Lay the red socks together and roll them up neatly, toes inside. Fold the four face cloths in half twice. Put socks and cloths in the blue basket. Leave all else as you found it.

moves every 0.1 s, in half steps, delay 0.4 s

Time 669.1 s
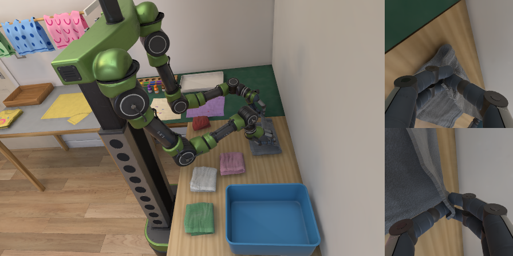C542 R554746484572569504569428494000t500494643i512507645m488506645e449702442 L554746542547579461561439450000t500505642i512497644m488492646e437707541

R463516496498500510500 L461516497
R465516498499500509500 L462516498
R468516497499500509500 L465514498
R470514498500502507500 L465514498
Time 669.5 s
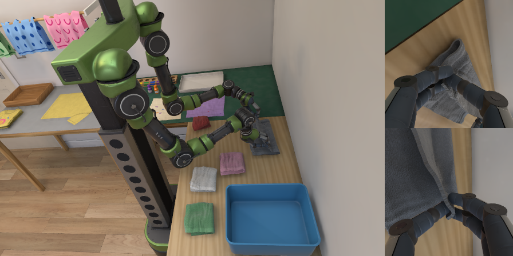C542 R547750483568574503574433495000t500494643i512507645m488506645e446703441 L546750541545581462563441449000t500505642i512497644m488492646e431707538

R472512498498502506500 L470512498
R472512498498500506500 L470512498
R475512497500500507500 L474512499
R477512498500500507500 L477512498
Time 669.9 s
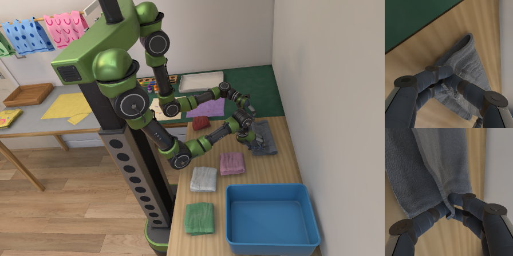C542 R541753483563577502577437495000t500494643i512507645m488506645e444704440 L539753541544582463563442448000t500505642i512497644m488492646e426707536

L484508499
hold
hold
R498500499
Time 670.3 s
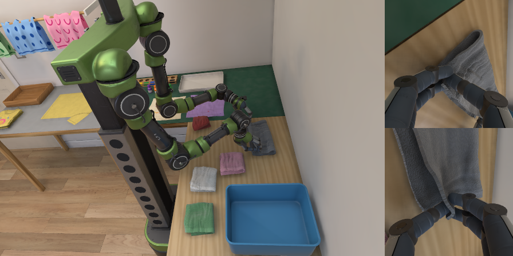C542 R537755483560580502580440495000t500494643i512507645m488506645e442704439 L535755541544582463563442448000t500505642i512497644m488492646e422707534

hold
Rm500492497
R500496500t500503498i500497498m500498498 L501496498t500498499i500499500m500504498
R501494498t500491501i500507501m500508501 L504494498t500510502i500488502m500493500
R501490498t500483503i500515502m500516502 L506490499t500518503i500482503m500486501
R498488499t500482503i500516502m500516502 L503488500t500520503i500483502m500484501
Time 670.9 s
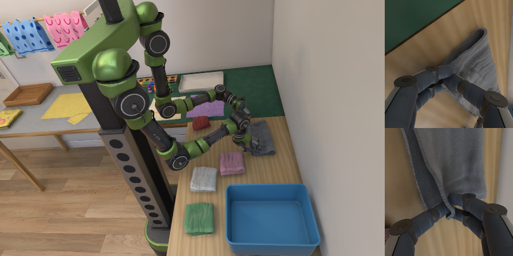C542 R535756483559581501581441495000t500494643i512507645m488506645e441705439 L533756541544582463563443448000t500505642i512497644m488492646e421707534

R494484498t500489502i500511501m500511501 L495486504t500512502i500489501m500489501
R488480499i500504500 L486484510m500495500
R481474499i500501500m500501500 L477480518m500499500
R476470500 L474478523
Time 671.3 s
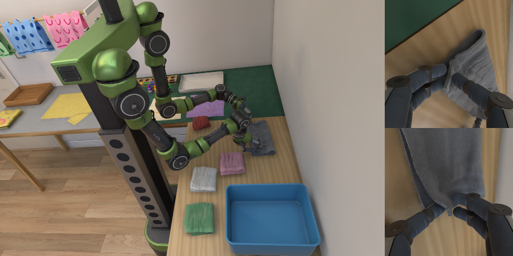C542 R536755483559581502581441495016t500483645i512516646m488516646e441704439 L534755541544582463563443448014t500516644i512485646m488484646e421707534

R476470500 L474476523
R480474498500502500500 L477478518500502500500t500502500i500497500m500498500
R487478494502516501500 L489480509505508503500
R494482488506530502500 L497482500510516507500t500504500i500496500m500496500
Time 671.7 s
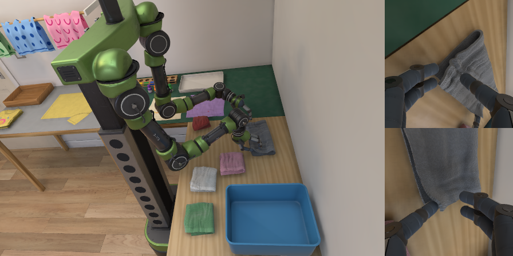C542 R534752483559581502581441495030t500476646i512523647m488523647e441705439 L532752543544582463563442448030t500524646i512478646m488477646e420707533

R498484482509540501500 L506480492513522509500i500496500m500496500
R501486474509544501500 L509480487513526509500t500504500i500496500m500496500
R501486467509546501500 L511480481513526509500t500504500i500496500m500496500
R502486462509546501500 L512480479513526509500t500504500i500497500m500497500
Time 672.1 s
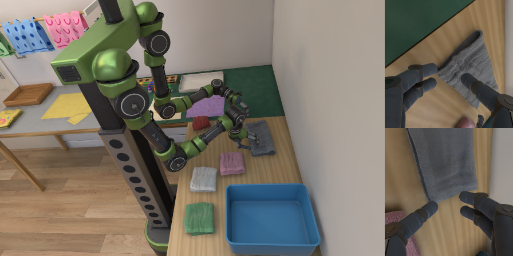C542 R531747482559581499580441491030t500476646i512523647m488523647e438705438 L529749546542583463562444446034t500526646i512475646m488475646e420707532

R501488457509546501500 L513482475513526509500t500504500i500496500m500496500
R503488453509546501500 L517482473513526509500t500503500i500496500m500496500
R502490452509546501500 L518484471512526511500t500504500i500495500m500495500
R502492452509544501500 L519486469512526511500
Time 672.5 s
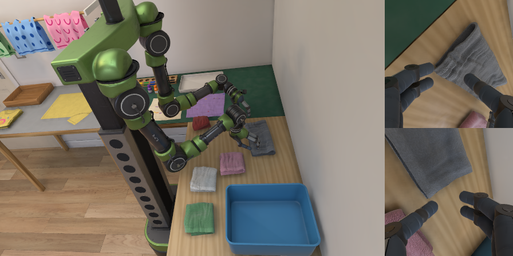C542 R531745478556582488575443467030t500476646i512523647m488523647e439705438 L530746544532588464556452433043t500531646i512471647m488471647e425707536

R503494453507544500500 L516490470513526509500t500505500i500495500m500495500
R504496456509544501500 L515492469513526509500
R503496458511542505500 L515494469514524507500t500505500i500495500m500495500
R504498459516538509500 L515496469514520505500
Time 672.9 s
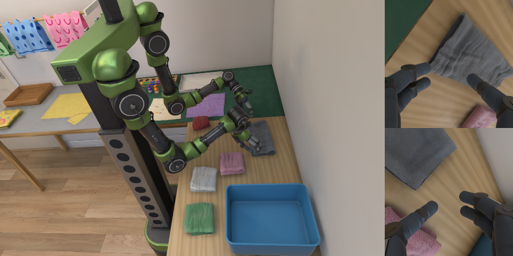C542 R532743469550583477564446444030t500476646i512523647m488523647e438705436 L533743540521592467547461421051t500535646i512466647m488466647e432707539

R504498459519534511500 L513498468515520503500t500504500i500496500m500496500
R505500457518534513500 L511500466515518503500t500504500i500496500m500496500
R505500457518534513500 L512502465513518502500t500504500i500496500m500496500
R504500459518534513500 L514504463513518502500t500504500i500496500m500496500
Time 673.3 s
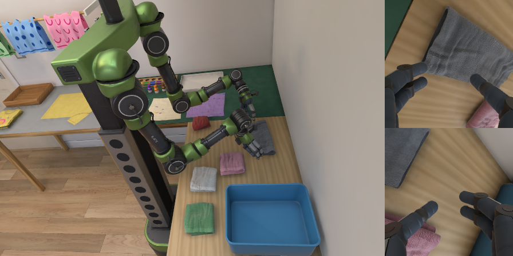C542 R532743462542586470548451427030t500476646i512523647m488523647e439706435 L536742534512595473536470412061t500540646i512461647m488461647e440707541

R504502459519534511500 L512506462513520502500t500504500i500496500m500496500
R504502459519532511500 L513504460515520503500t500504500i500496500m500496500
R507504459521532512500 L513506458515520503500t500503500i500496500m500496500
R507506459520534514500 L513508458515518503500t500504500i500496500m500496500
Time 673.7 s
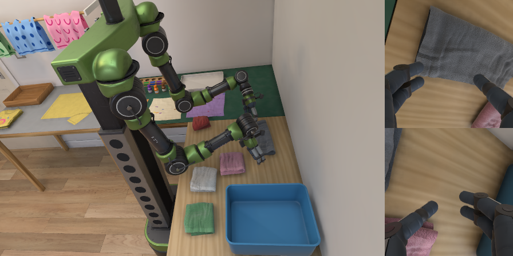C542 R533743455529592473534464413030t500476646i512523647m488523647e441705433 L538743529507598480527479406070t500544646i512457647m488457647e445706541

R507506459518534513500 L511512456515518503500
R505508457518534513500 L512512455513518502500t500504500i500496500m500496500
R505508457519532511500 L513514453513520502500t500503500
R506510460519532511500 L514514456513518502500
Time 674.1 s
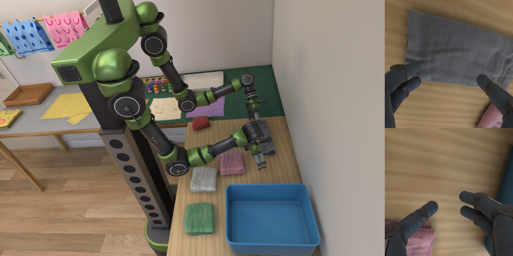C542 R534744448517596480518477404030t500476646i512523647m488523647e444705431 L541744522504599488515488402078t500548646i512453647m488453647e451705540

R502506472513522506500 L507510469509512501500
L501504484504506501500i500499500m500499500
hold
R497498500500500500500
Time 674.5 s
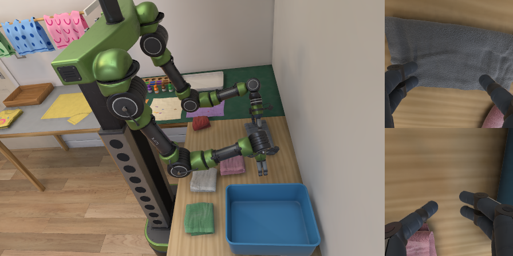C542 R535746440505599490497490401030t500476646i512523647m488523647e447704428 L544747514501600498503498400086t500552646i512449647m488449647e457703536

hold
hold
hold
L500500500
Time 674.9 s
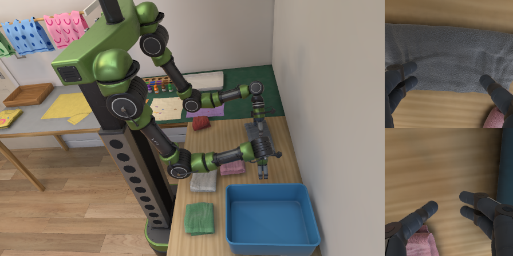C542 R536746438503600493492493401030t500476646i512523647m488523647e447704427 L544748511500600500500500400087t500553646i512448647m488448647e458703536

L499500502
hold
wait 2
L498510499
L498522496
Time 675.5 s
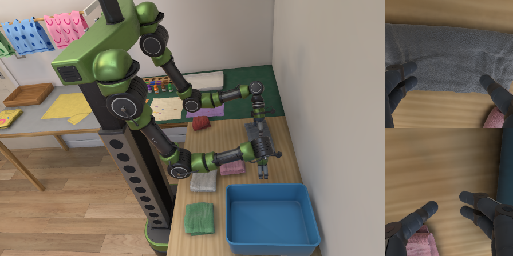C542 R536746438503600493492493401030t500476646i512523647m488523647e447704427 L544748512500600500500500400087t500553646i512448647m488448647e459703536

L496530495
L496530495
L496528495502500501500
L498524496
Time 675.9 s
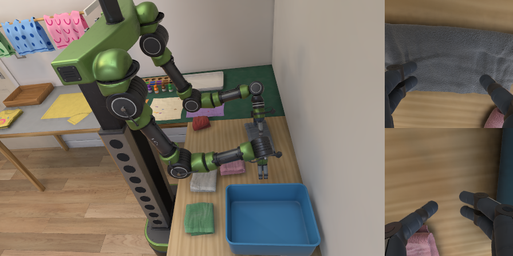C542 R536746438503600493492493401030t500476646i512523647m488523647e447704427 L544749512500600500500500400087t500553646i512448647m488448647e458703536

L498522496
L498518499501500498500
L498516499
L497514500
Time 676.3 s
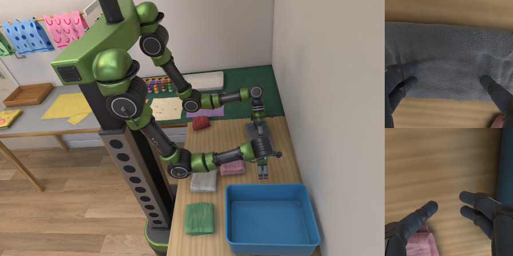C542 R536746438503600493492493401030t500476646i512523647m488523647e447704427 L544754511500600500500500400087t500553646i512448647m488448647e458703535

L497512500
L497508500
hold
hold
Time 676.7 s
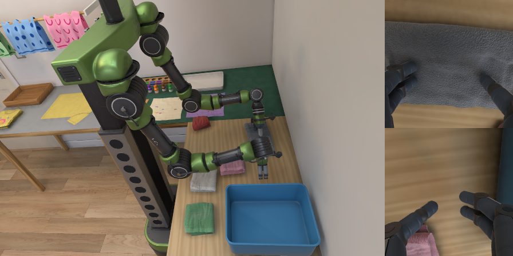C542 R536746438503600493492493401030t500476646i512523647m488523647e447704427 L544758510500600501500501400087t500553646i512448647m488448647e458703535

Lt500498500i500502500m500502500
Lt500496500i500503500m500503500
Lt500492500i500507500m500507500
Lt500488500i500510500m500510500
Lt500488499i500510500m500510500
Lt500490499i500510500m500510500
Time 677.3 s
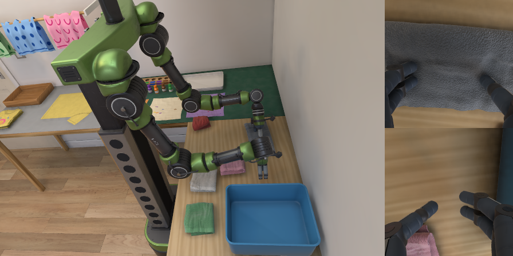C542 R536746438503600493492493401030t500476646i512523647m488523647e447704427 L544759510500600501500501400087t500552646i512448647m488449647e458703535

hold
Lt500498500i500503500m500503500
L498502499t500504501i500498500m500498500
Lt500507501i500495500m500495500
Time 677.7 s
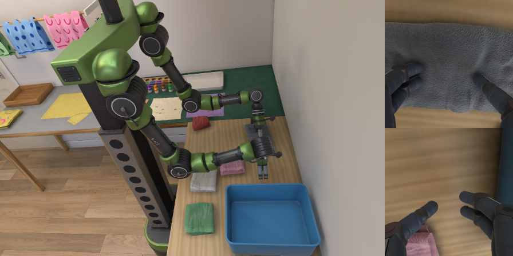C542 R536746438503600493492493401030t500476646i512523647m488523647e447704427 L544759510500600501500501400068t500541645i512457646m488457646e458703535

Lt500507500i500495500
Lt500507500i500495500m500495500
Li500496500
Lt500504500m500497500
Lt500501500i500500501m500500501
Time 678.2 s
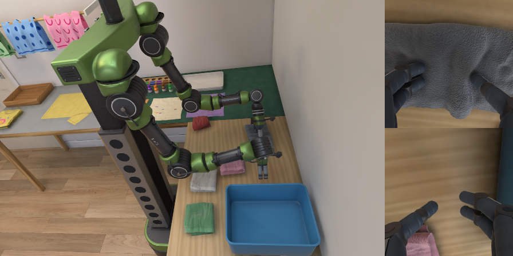C542 R536746438503600493492493401030t500476646i512523647m488523647e447704427 L544759510500600501500501400065t500541645i512459646m488459646e458703535

Lt500494500i500504500m500504500
Lt500489500i500508500m500508500
Lt500487499i500510499m500510499
Lt500488499i500510500m500510500
Lt500491499i500509500m500509500
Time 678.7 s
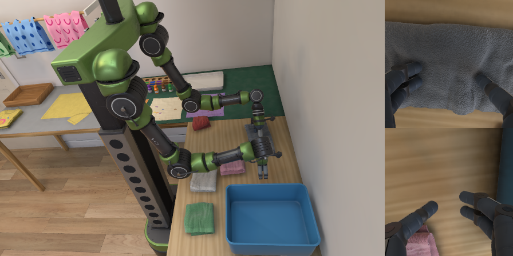C542 R536746438503600493492493401030t500476646i512523647m488523647e447704427 L544759510500600501500501400075t500547645i512455646m488455646e458703535

hold
Lt500499500i500503500m500503500
Lt500504501i500498500m500498500
Lt500507501i500495500m500495500
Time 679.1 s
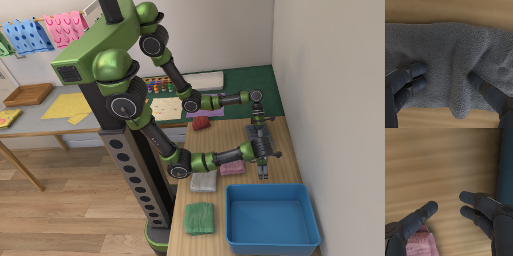C542 R536746438503600493492493401030t500476646i512523647m488523647e447704427 L544759510500600501500501400055t500535645i512463646m488463646e458703535

Lt500507501
Lt500506501i500495501m500495501
Lt500505501m500496501
Li500497501
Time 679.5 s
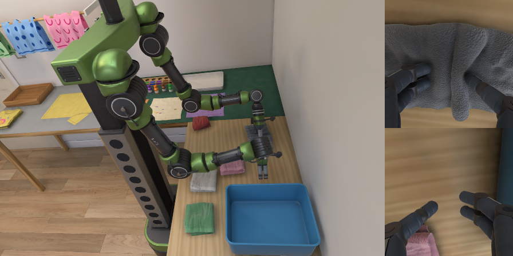C542 R536746438503600493492493401030t500476646i512523647m488523647e447704427 L544759510500600501500501400048t500532644i512467646m488467646e458703535

Lt500501500i500499500m500499500
Lt500494499i500504499m500504499
Lt500490498i500508499m500507499
Lt500487498i500509499m500509499
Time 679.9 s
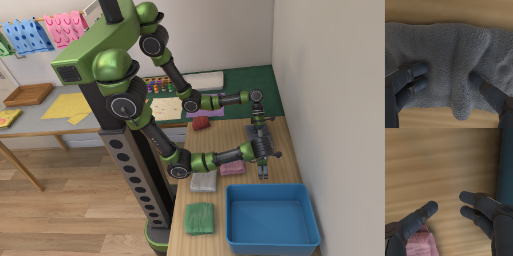C542 R535746438503600493492493401030t500476646i512523647m488523647e447704427 L544759510500600501500501400059t500539646i512463647m488463647e458703535

Lt500489498i500509499m500509499
Lt500491499i500508499m500508499
Li500507500m500507500
hold
Lt500498500i500504500m500504500
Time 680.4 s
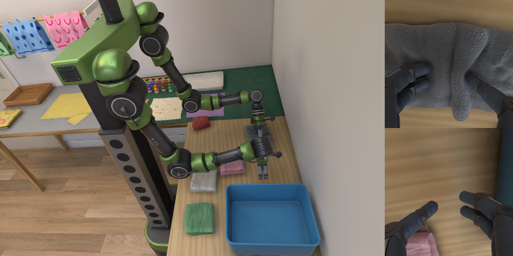C542 R536746438503600493492493401030t500476646i512523647m488523647e447704427 L544759510500600501500501400046t500531644i512468646m488468646e458703535

Lt500499501i500502500m500502500
Lt500498501i500503500m500503500
Lt500495499i500505499m500505499
Lt500493498i500506499m500506499
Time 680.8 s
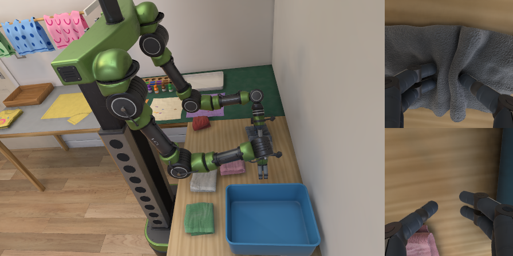C542 R536746438503600493492493401030t500476646i512523647m488523647e447704427 L544759510500600501500501400031t500523643i512475645m488475645e458703535

Lt500492498i500506499m500506499
Li500505500m500505500
Lt500494499i500505500m500505500
Li500506499m500505499
Lt500494499m500505499
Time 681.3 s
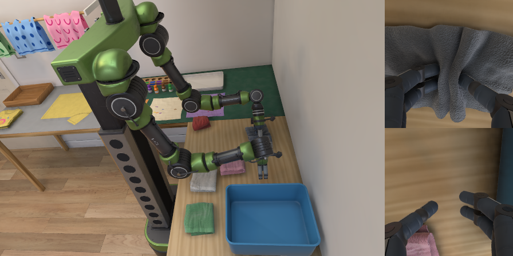C542 R536746438503600493492493401030t500476646i512523647m488523647e447704427 L544759510500600501500501400022t500519643i512480645m488480645e458703535

Li500506499m500506499
hold
Lt500494499i500506499
Lt500493498i500507498m500506498
hold
Lm500507498
hold
hold
Lt500493498
hold
hold
Li500507498
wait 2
Lt500495498i500506498m500505499
Lt500502500i500499500m500499500
Lt500509502i500493501m500492501
Lt500511502i500491501m500490501
Lt500511501i500491501m500490501
Lt500509501i500492501m500492501
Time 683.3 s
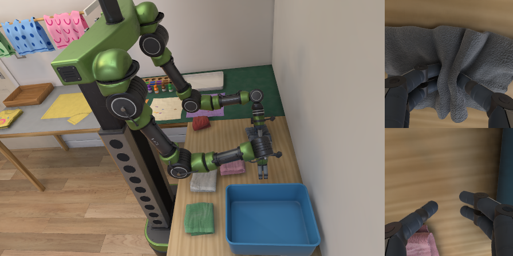C542 R536746438503600493492493401030t500476646i512523647m488523647e447704427 L544759510500600501500501400016t500516644i512483646m488483646e458703535

Lt500507500i500493500m500494500
Lm500495500
Lt500504500i500495500m500495500
Lm500496501
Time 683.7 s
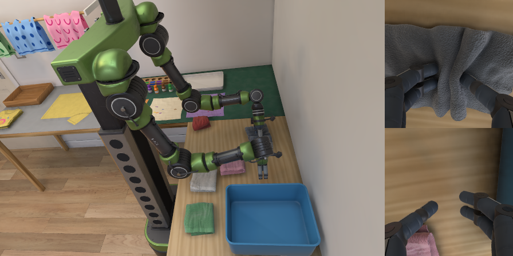C542 R535746438503600493492493401030t500476646i512523647m488523647e447704427 L544759510500600501500501400032t500525645i512476646m488476646e458703535

Lt500505501i500494501m500494501
hold
Lt500506500i500493500m500493500
Lt500505500
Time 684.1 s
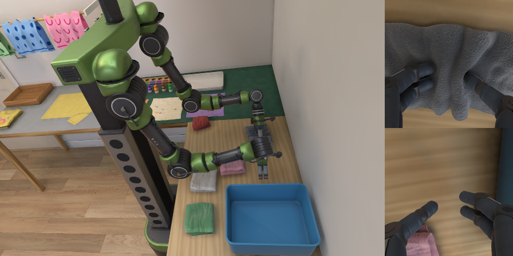C542 R536746438503600493492493401030t500476646i512523647m488523647e447704427 L544759510500600501500501400044t500531645i512470646m488470646e458703535

Lt500506500i500493500m500493500
Lt500505500
Lt500506500i500494500m500493500
Lt500505500
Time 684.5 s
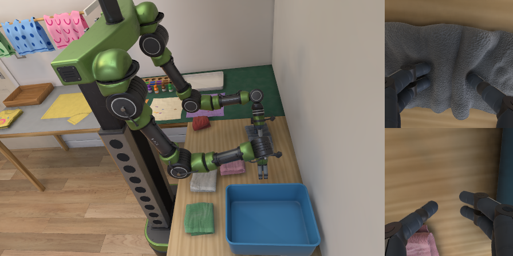C542 R535746438503600493492493401030t500476646i512523647m488523647e447704427 L544759510500600501500501400053t500535646i512465647m488466647e458703535

Lt500506500i500494500m500493500
Lt500505500
Lt500506499i500494500m500494500
hold
